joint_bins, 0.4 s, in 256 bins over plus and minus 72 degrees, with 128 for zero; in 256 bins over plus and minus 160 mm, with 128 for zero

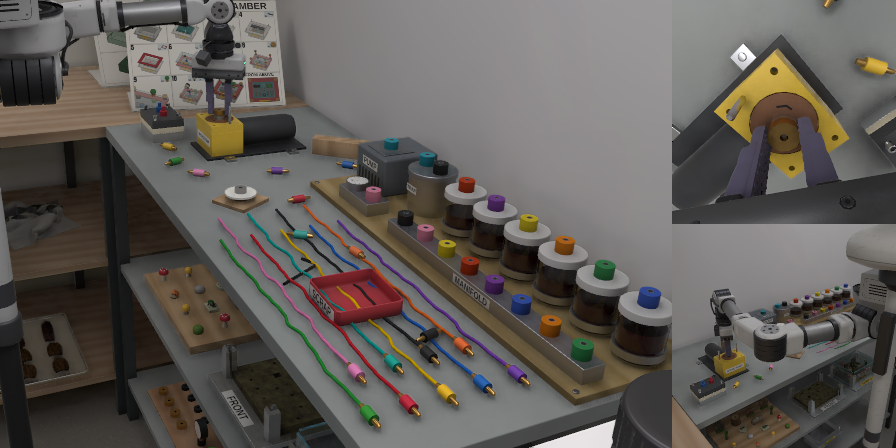R joints -74 90 85 96 90 95 105, 720 231 99, 0 0 -100, -79 61 0, 26. Torso joints 660. Base. Camera -174 -1436 680, 54 73 -41, 82 -58 5

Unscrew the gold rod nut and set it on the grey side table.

128 129 129 128 127 127 43 0 128 128 128 128
